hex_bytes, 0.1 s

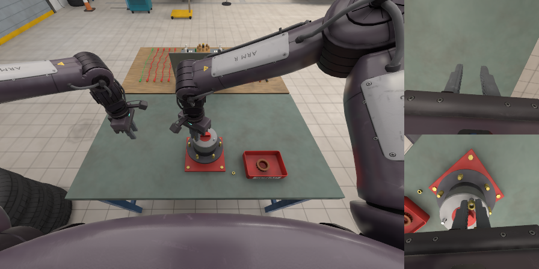R -26 487 327, 1 100 0, -84 1 54, 12. L -286 493 350, 0 100 0, 9 0 -100, 30. Base. Head 0 55. Camera 686, 0 82 57, 100 0 0

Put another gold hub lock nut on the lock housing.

7FE7F4832800800800FFF800800800800800800B9A800800800800800
